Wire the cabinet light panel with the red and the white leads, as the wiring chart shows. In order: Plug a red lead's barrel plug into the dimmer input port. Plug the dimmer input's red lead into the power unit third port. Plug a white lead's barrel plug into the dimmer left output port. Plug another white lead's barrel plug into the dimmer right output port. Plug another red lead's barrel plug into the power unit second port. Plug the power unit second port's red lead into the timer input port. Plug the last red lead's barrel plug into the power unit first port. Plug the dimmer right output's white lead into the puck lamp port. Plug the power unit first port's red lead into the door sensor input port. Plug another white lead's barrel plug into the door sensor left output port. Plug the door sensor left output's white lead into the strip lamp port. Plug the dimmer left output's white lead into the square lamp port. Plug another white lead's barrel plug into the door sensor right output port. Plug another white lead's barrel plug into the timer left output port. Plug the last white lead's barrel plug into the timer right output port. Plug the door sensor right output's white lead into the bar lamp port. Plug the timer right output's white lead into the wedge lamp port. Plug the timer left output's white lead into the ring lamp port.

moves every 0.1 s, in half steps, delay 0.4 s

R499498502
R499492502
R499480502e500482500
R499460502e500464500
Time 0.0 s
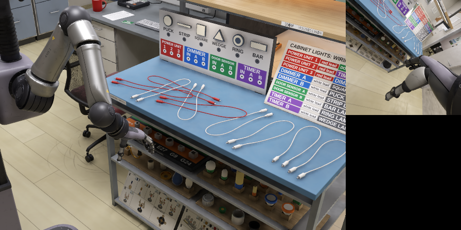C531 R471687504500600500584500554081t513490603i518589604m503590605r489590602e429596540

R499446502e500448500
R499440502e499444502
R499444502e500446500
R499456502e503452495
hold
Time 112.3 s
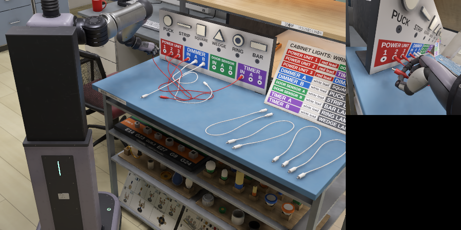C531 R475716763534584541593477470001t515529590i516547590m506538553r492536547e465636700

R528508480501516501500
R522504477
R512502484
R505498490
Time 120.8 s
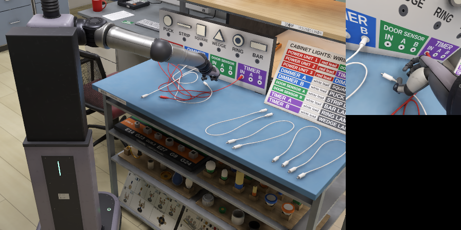C531 R543721699484589542593500536013t514522590i514557591m505537562r492534556e486650619

R496498504
R496500504
R496500504
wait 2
R491508511494498497500
R488518522490496495500
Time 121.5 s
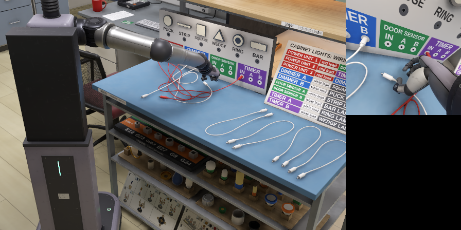C531 R543721700484589542593500536013t514522590i514557591m505537562r492534556e487650619

R483534529486494494500
R483544532486496494500
R486546524
R491540517494498497500
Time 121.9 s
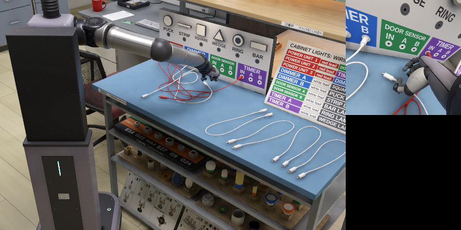C531 R543722700484590541593500536013t514522590i514557591m505537562r492534556e487650619

R494530508
R496520504t500504500i500496500
Rt500505500i500495500
hold
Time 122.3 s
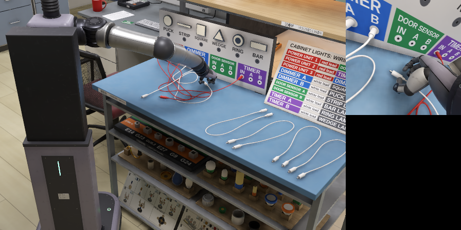C531 R541729705486593535592500538013t514522590i514557591m505537562r492534556e489651626

Ri501495500
Ri501495500
Rt500501500i501495500
Rt500502500i501495500
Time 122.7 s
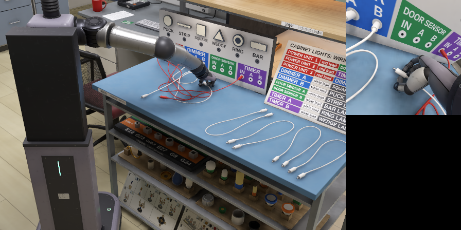C531 R540732705486593534592500539008t515525590i515554592m505537562r492534556e489652629

Rt500502499i500496498
Rt501511494i502490493m500500498r500500498
Rt502518489i503484487m500500497
Ri503484488r500500497
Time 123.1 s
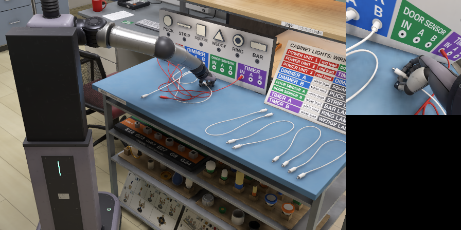C531 R540732705486593534592500539004t515527590i516549592m505537562r492534556e489652629

R496488501t502514493i501486492m500500497
R493476504t502509497i501491496r500500498
R486460508t502508497i501491497m500500497r500500498
R474446516r500500498
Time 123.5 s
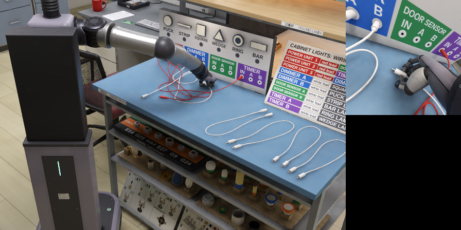C531 R540733705486593534592500539001t514529589i517547590m505537560r492534554e489652629

R454432529i499491495m500500497r500500498
R433424543
R413422559m500500498r500500498
R397424571500500500500t502511495i503488493m500501498r500501498
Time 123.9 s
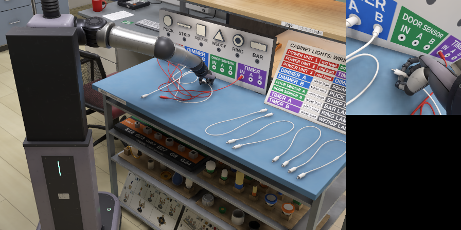C531 R539729706486593534592500539001t514529590i517548592m505537557r492534551e489651627

R388430579t501510495i502490493
R383434583t502512494i503488492r500501498
R380440586t502514493i503486490
R379444587t503516491i502484489r500501499
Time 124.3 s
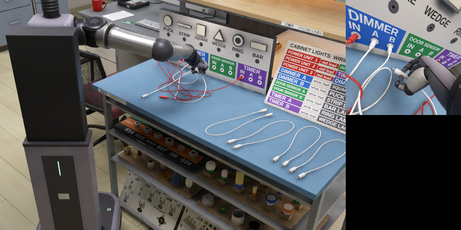C531 R528717713486593534592500539001t515528590i515548592m505537554r492534549e488651622

R380448591t503518490i504483488
R382452593500502500500t503520488i504482486
R386456594500510500500
R393460590501522501500
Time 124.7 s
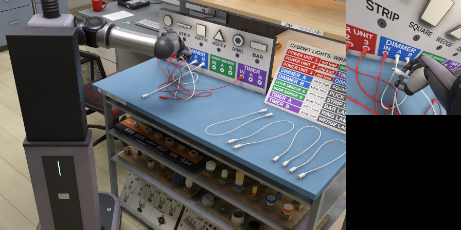C531 R510707726486593534592500539002t515529589i516547591m505538553r492535547e489651627

R409468578504540502500
R429474565506556500500
R447482552506566500500
R459484544506570500500
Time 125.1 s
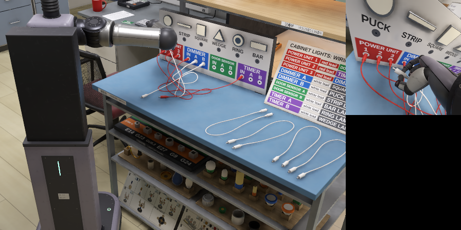C531 R491699741487593534593500536001t515529589i516547591m505538553r492536547e492647642

R467488538507572499500
R476488536507574499500
R483492532506574497500
R490492531506572497500
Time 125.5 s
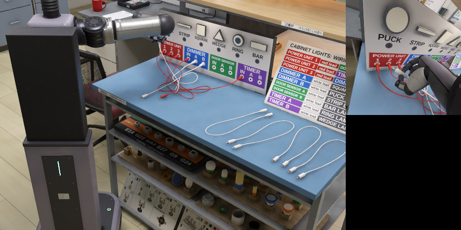C531 R480695752497592539600500506001t515529589i516547591m505538553r492536547e489640664

R500494527504566496500
R510496523504558496500
R529500517503540497500
R541502512
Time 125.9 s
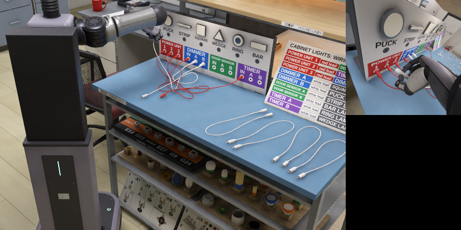C531 R477694758514590540594500466001t515529589i516547591m505538553r492536547e481636682

R541502506t503517490i504483487
R531502501t502513493i503486491m500500499r500501499
Rt501508496i502490494
R507500499t501508497i502491495
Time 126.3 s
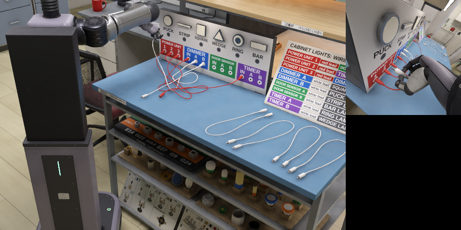C531 R480694762528589536579500439001t515529589i516547591m505538553r492536547e473636693

R501498499
Rt501509496
hold
hold
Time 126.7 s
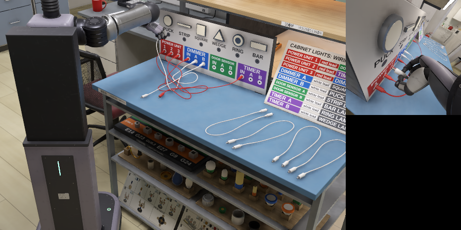C531 R485694763528589535578500438002t515528590i515547591m505538552r492537546e473637693

hold
hold
hold
R499498496
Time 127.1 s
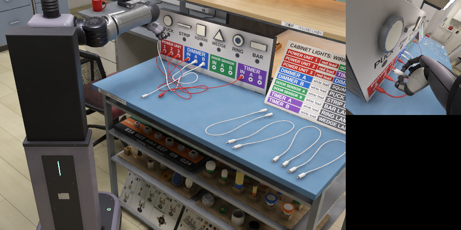C531 R486694763528589535578500438002t514528590i518547592m505538552r492537546e473637692

hold
hold
hold
R499496499
Rt503509496i500491494r500499501
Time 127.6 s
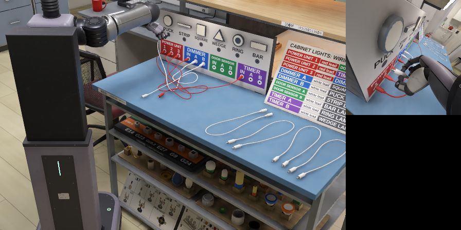C531 R486694763528589535578500438002t514528590i518547592m505538552r492537546e473637692

R500498500500502500500
R510504507503510497500
R518510516506516495500
R519510521506516495500
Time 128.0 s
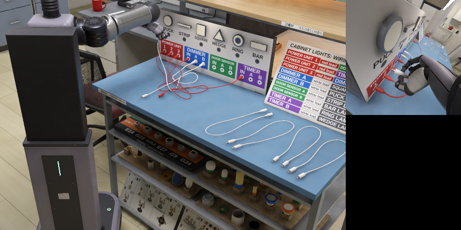C531 R486694763528589535578500438002t514528590i518547592m505538552r492537546e473637692

R516506518
R512500513503504497500
R508496509503500497500
R502492509504498496500
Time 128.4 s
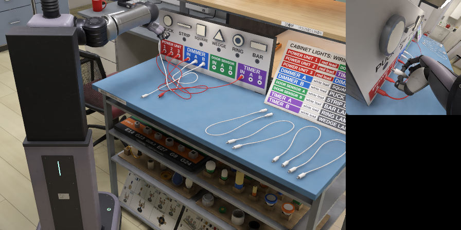C531 R488695764532588535575500434002t515528590i518547591m505538552r492536547e472637694

R498488507506498495500t503511496i500490494
R497488506
Rt504513494i501488493m500500501
Rt504515492i503487492
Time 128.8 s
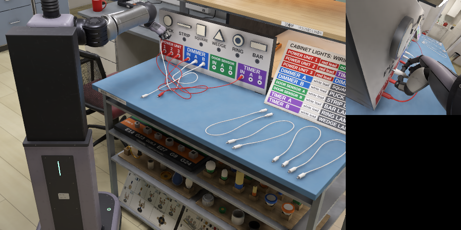C531 R490696767534587536573500432002t515528590i518547591m505538552r492536547e470638696

Rt504517490i503486490
Rt504519489i504484489
Rt504521488i504482487
R501498501503498497500
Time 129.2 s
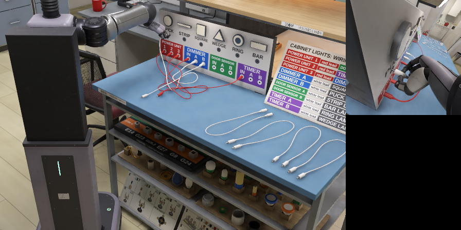C531 R490694768535586538573500432002t515528590i516547591m505538552r492536547e469638696

R504498504506496495500
R505498509509496492500t504520487
R507496510512496492500
R508496514510498493500
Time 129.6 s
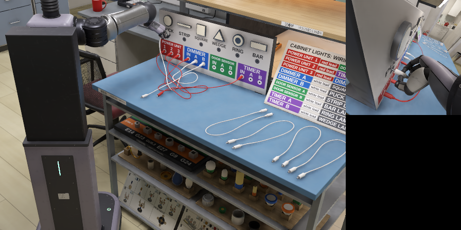C531 R490694768535586538574500432002t515528590i516547591m505538553r492536547e469638696

R509496516
R509496519
R511496520
R511496520501500499500t504521487i505479485
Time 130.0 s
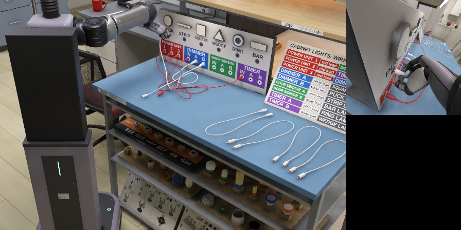C531 R491694768538582542575500434001t514529590i516547591m505538553r492536547e470638696

hold
hold
R502500509
R500500503
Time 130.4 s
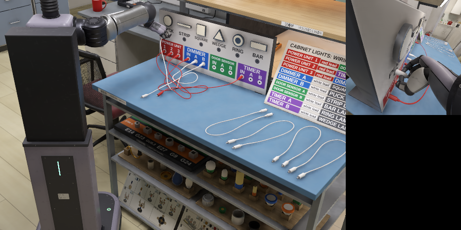C531 R491694770538581544575500434001t513529589i515547591m505538553r492536547e469638696

R497500500
R496500496
hold
hold
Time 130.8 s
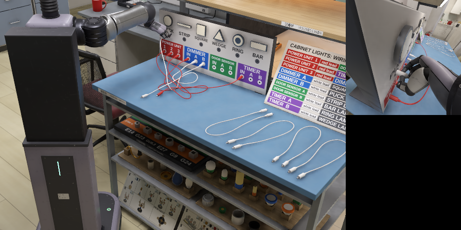C531 R492694770539581544575500434000t511530589i515548592m505538553r492536547e469639697

hold
Rt505520488i505480485
Rt504516491i504483489m500500499r500501499
Rt503511495i503487493
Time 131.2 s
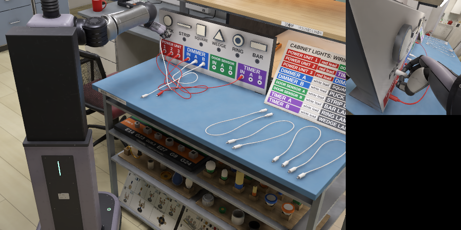C531 R491694770539581545575500434001t513529590i515547592m505538553r492536547e470638696

Rt502510496i502489494
Rt502504498i501496497m500499503r500498503
Rt501497501i499505499m500500506r500498506
Rt501493500i498509499m500499509r500497508
Ri498509499m500501506r500499507
Rt501494500i499507500m500500502r500499505
Rt500498500i499502500m500500502r500500504
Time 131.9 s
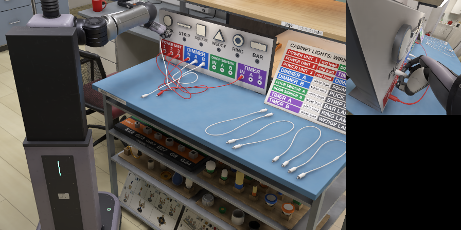C531 R491694769539581544575500434002t513529590i517548593m505538552r492537547e470638696

Rm500499503
R498496489i500499500m500500502
R497488470m500500502
R496484452499508501500
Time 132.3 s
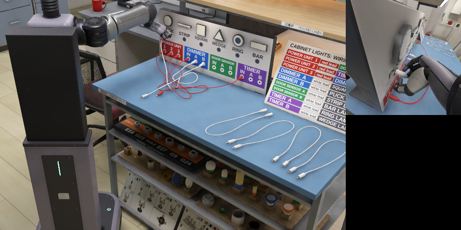C531 R491694770539581544575500434013t514522590i514557591m505537560r492534555e470638696

R495486442498524504500r500500499
R495494439500542508500e512504486
R500504438502556514500t500501500e507512493
R500510438506564521500r500500499
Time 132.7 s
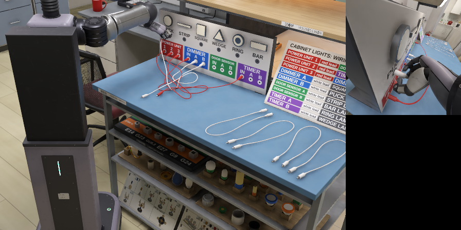C531 R491694768539581544575500434013t514522590i514557591m505537562r492534557e471638695

R501510436509568524500
R501512434513570526500e516500482
R501512434515570525500
R501514434517572525500
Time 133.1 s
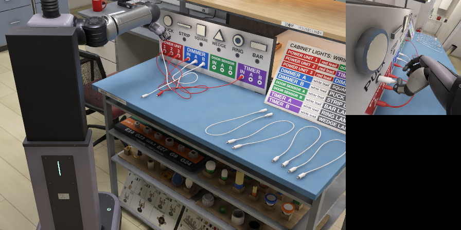C531 R491693759543582537562503421013t514521590i514557591m505537563r492534556e474638692

R501516434519572521500
R503518432519572518500
R501520431518572513500
R501522431515572511500
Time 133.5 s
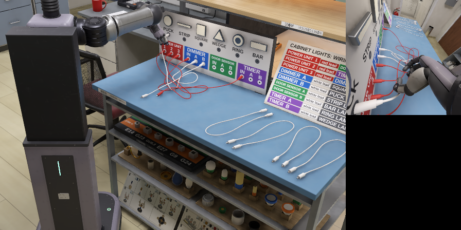C531 R492695748543586526526515405013t514522591i514557591m505537563r492534556e477638689

R500522432512574508500
R498524433508576506500
R500524435504576504500
R500524435498576504500
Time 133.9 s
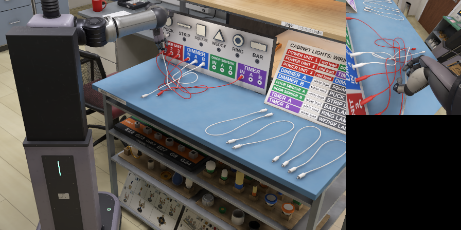C531 R492698737543589518484527405013t514522591i514557591m505537563r492534556e482639681

R500524438496576504500
R500524438491574505500
R501524439488574508500
R500526441487574512500
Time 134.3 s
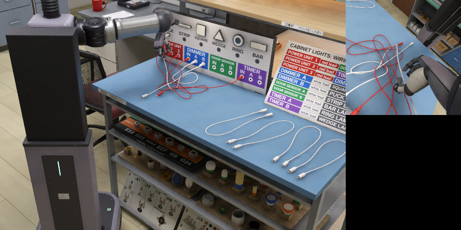C531 R493702726544590505446531422012t514522591i514557591m505537563r492534556e486641672

R501526442487574515500
R501526442485572516500
R501526442485572519500
R500526441486572521500
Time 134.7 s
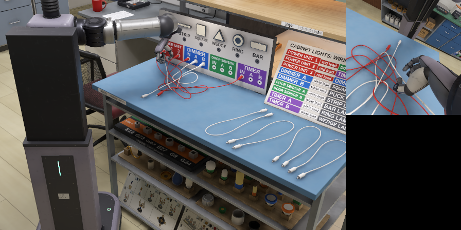C531 R493707715539591483417526450012t514522591i514557591m505537563r492534556e489643666

R498530439489572524500
R497528440493570522500
R494528443495564518500
R492526450498556513500
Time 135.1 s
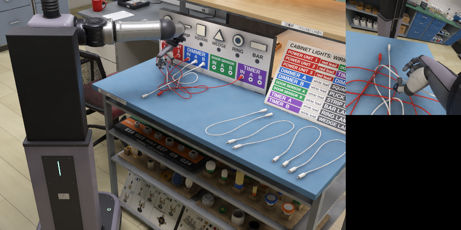C531 R492711705519591463402515486012t514522591i514557591m505537563r492534556e490644659

R488524454500544508500e504496445
R486522461501530504500
R486518470
R489512480
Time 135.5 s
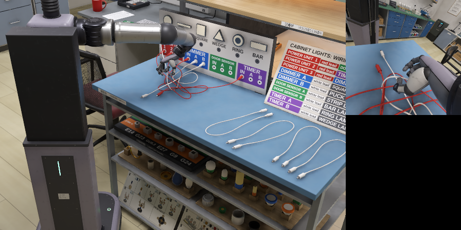C531 R491716695492590456403504525012t514522591i514557591m505537563r492534556e492646650

R492506488500502500500
R496502496
hold
hold
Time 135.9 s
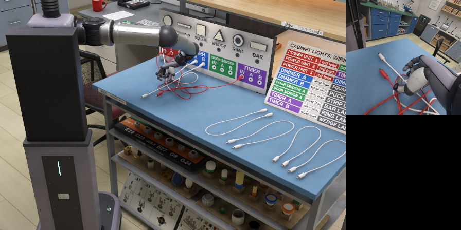C531 R489720688480589459410500544012t514522591i514557591m505537563r492534556e492645641

hold
hold
hold
R497500503
